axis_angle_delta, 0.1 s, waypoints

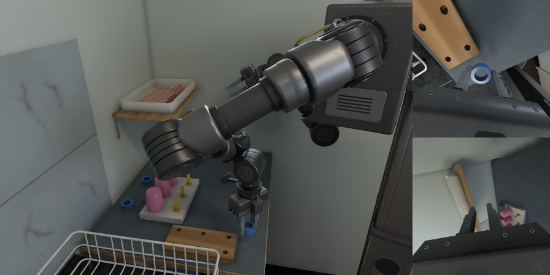R 522 -156 1172, 82 27 -50, -47 -15 -87, 25. L 258 258 907, 0 0 -100, -41 -91 0, 41. Base. Camera -3 888 1531, 48 -76 -44, -86 -52 -3

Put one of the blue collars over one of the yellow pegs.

right position: 0.0 0.0 0.0
left position: 7.5 0.0 2.2; rotation: 0.69 0.22 -0.69 0.6; gripper: 3.6
base: 0.0 0.0 0.0
